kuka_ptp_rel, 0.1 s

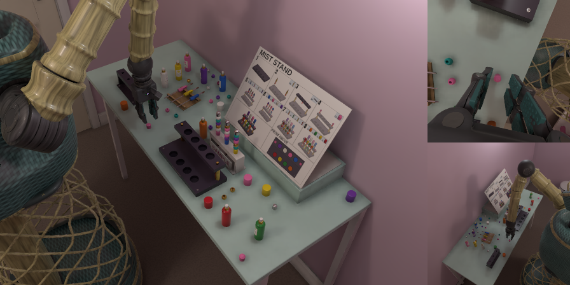R joints 135 -8 31 131 -68 -18 5, 470 27 857, 0 -1 -100, -100 -1 0, 34. Torso joints 654. Base. Camera 25 -1104 1901, 39 59 -71, 83 -55 0

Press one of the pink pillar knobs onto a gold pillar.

PTP_REL {A1 -1.13, A2 0.82, A3 0.57, A4 -0.23, A5 -2.32, A6 -1.24, A7 1.89}
GRIP(30.8)
